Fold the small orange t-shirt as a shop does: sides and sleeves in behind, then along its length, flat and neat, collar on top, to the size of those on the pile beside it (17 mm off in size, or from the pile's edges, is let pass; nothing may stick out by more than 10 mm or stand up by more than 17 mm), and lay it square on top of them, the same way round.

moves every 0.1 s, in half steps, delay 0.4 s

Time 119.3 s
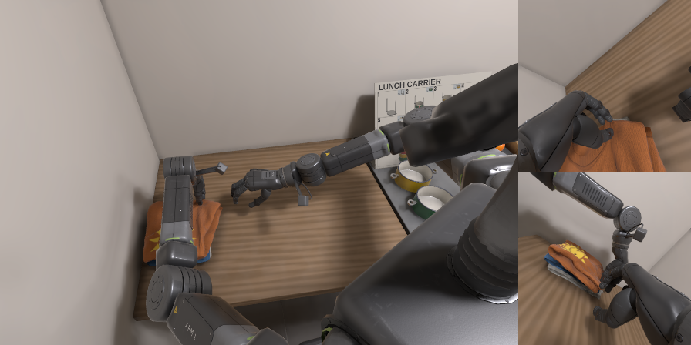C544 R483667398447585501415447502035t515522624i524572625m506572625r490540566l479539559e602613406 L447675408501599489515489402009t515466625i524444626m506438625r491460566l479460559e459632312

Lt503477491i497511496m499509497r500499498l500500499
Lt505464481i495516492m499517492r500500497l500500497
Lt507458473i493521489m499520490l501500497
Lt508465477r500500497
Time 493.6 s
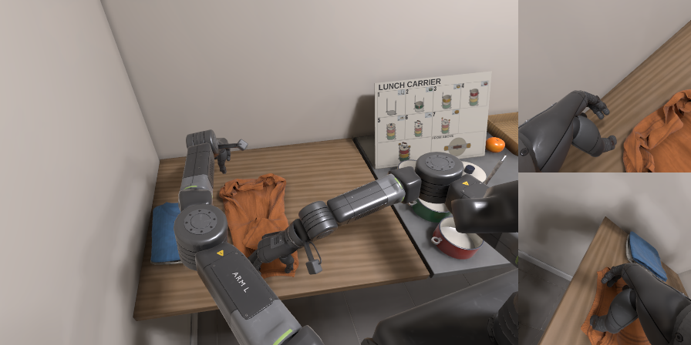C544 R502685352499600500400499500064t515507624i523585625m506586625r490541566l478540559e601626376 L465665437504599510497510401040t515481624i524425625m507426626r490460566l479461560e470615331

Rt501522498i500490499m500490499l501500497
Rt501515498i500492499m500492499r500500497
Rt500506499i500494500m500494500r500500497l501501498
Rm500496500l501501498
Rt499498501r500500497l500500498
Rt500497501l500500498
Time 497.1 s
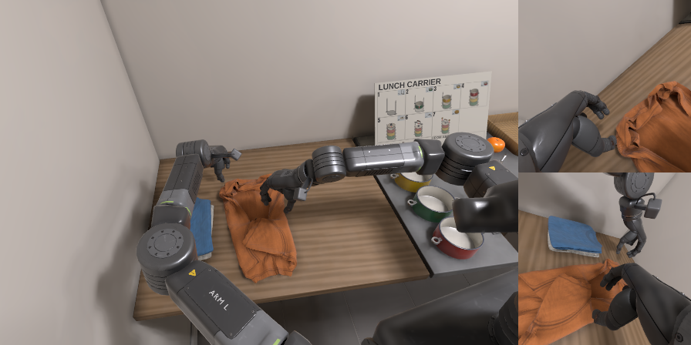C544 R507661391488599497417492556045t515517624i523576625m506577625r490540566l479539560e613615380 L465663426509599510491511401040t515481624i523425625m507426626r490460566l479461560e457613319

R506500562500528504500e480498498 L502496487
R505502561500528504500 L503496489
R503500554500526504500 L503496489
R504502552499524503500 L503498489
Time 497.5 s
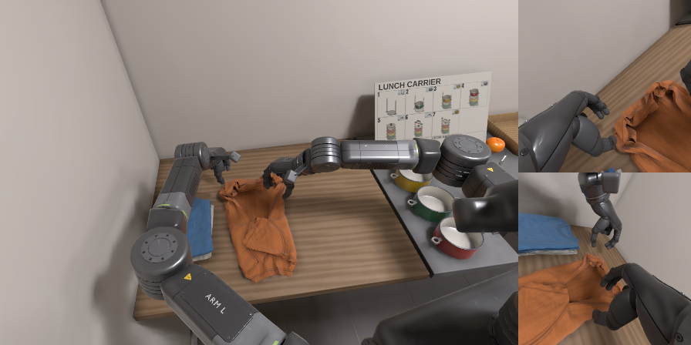C544 R508661403485599498429491570045t515517624i523576625m506577625r490540566l479539560e611617380 L466663423510599509491510401040t515481624i523425625m507426626r490460566l479461560e456613317

R503502547499520503500 L501498490500502500500
R503502543499518503500 L502498492
R504504537499518503500 L503496493e500494500
R504502533499516503500 L505496492
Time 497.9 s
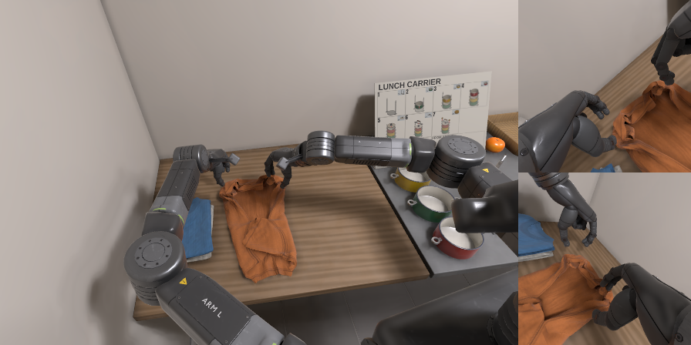C544 R508662417482598500445490583045t515517624i523576625m506577625r490540566l479539560e608617379 L466663421511599510490511401040t515481624i523425625m507426626r490460566l479461560e454613315

R505502530501514502500
R502500522501510502500
hold
hold
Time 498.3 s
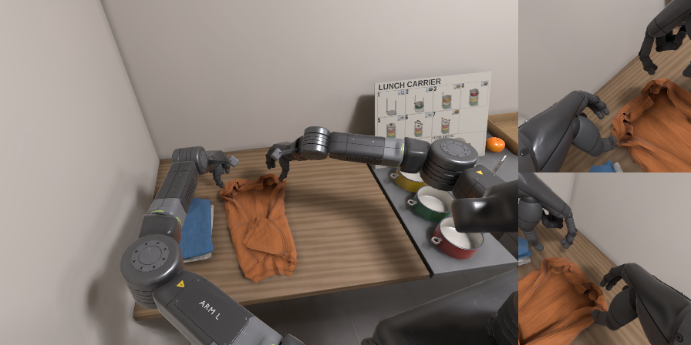C544 R508663425481598501456490589045t515517624i523576625m506577625r490540566l479539560e604618378 L465664420511599510489511401040t515481624i523425625m507426626r490460566l479461560e453613314

hold
hold
hold
hold
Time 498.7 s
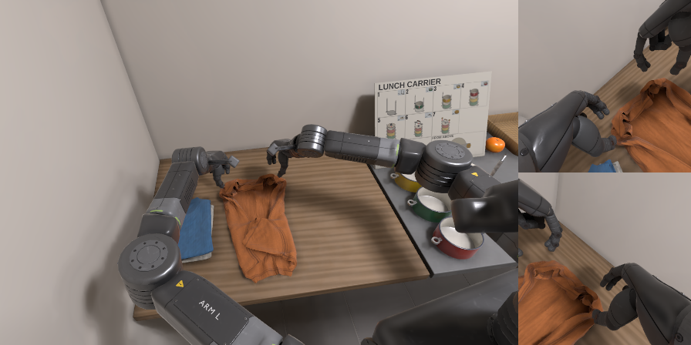C544 R508663430480598503463490592045t515517624i523576625m506577625r490540566l479539560e602618377 L465663419511599510489511401040t515481624i523425625m507426626r490460566l479461560e453612313

L502498499
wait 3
R502498496503502501500t500504500i500497500m500496500
R501498494506504501500t500510500i500491500m500490500
R500500493510506501500t500503500i500500501m500499500
R500500493512508500500t500509499i500497500m500497499r500500499l500500499
R502502492514508500500t500501500i500498500m500497500r500500501l501500500e497496499
R501504490515508502500t500503500i500495500
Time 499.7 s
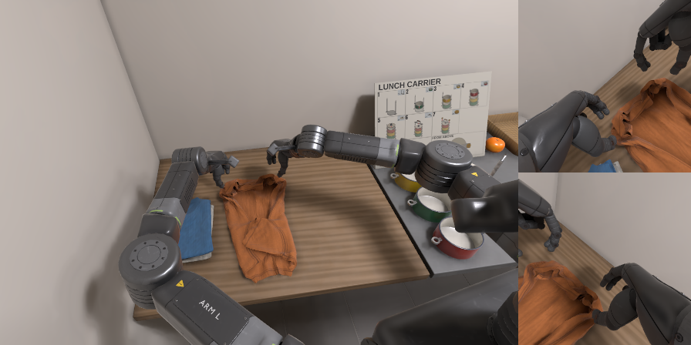C544 R508663430480598503463489592044t515517624i523576625m506576625r490540566l479539560e602618377 L465663419511599510489511401040t515481624i523425625m507426626r490460566l479461560e453612313

R501504490517510501500t500502501i500496500m500496501l500500501
R498506489517512501500t500501500i500499500m500499500
R498508489519514500500t501510498i500495499m500495498r500500498l500500498
R498512489521514499500t500502500i500499500m500499500r500500499l500500499
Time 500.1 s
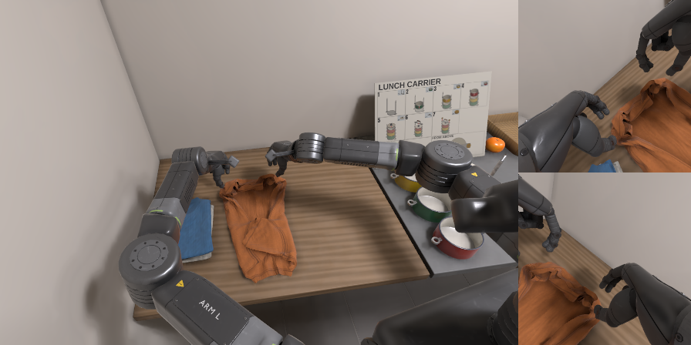C544 R508664429480597511468483593030t515526624i523571625m506571625r490540565l479539559e602618377 L465663419511599510489511401040t515481624i523425625m507426626r490460566l479461560e453612313

R496514490521514499500t500508498i500496499m500496499r500500498l500500499
R496514490522516498500t499496501i500500501m500501501r500500501l500500501
R497516492523518500500
R496516493523518500500
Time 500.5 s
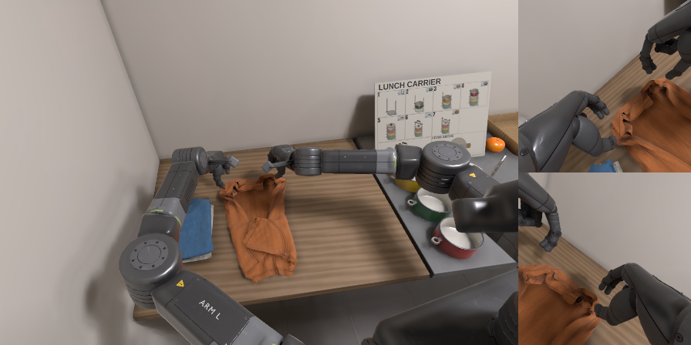C544 R507665428481595524475472592024t515528624i523567625m506566625r490540566l479539560e601619377 L465663419511599510489511401040t515481624i523425625m507426626r490460566l479461560e453612313

R495520496524520497500e457542477
R495524496526524496500e448556469
R495530496527526495500e440564460
R494532499527526495500e436560450
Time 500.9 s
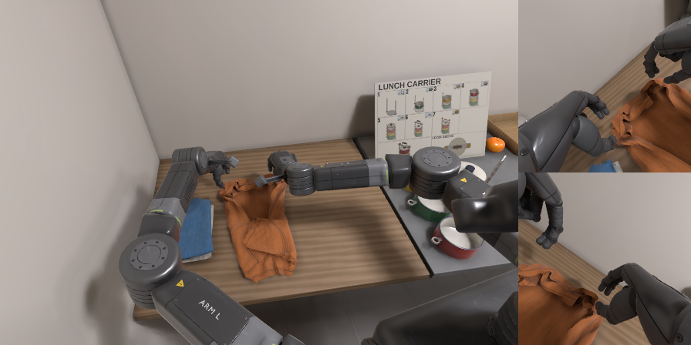C544 R506668427485591539484458590020t515530624i523565626m506565625r491540566l479539559e596622375 L465663419511599510489511401040t515481624i523425625m507426626r490460566l479461560e453612313

R496530500520522495500e442550451
R498528501514516496500e455540457
R500524504e472530470 L503498498
R503522505e485524479
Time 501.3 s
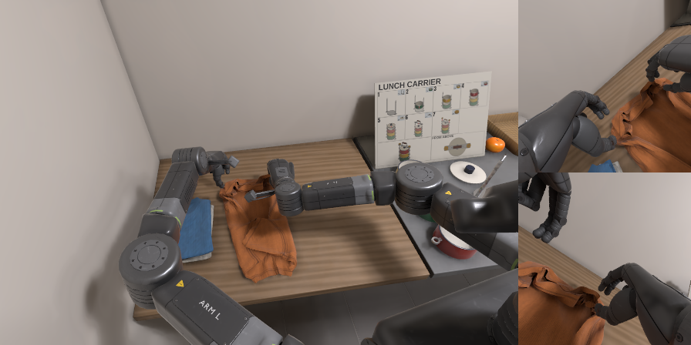C544 R505673427493583555496445583023t515528624i523565626m506566625r491540566l479539559e588631370 L465664420511599510489511401040t515481624i523425625m507426626r490460566l479461560e453612313

R503514505e492518486
R503508505e494514490
R503504508e493508493
R504500510
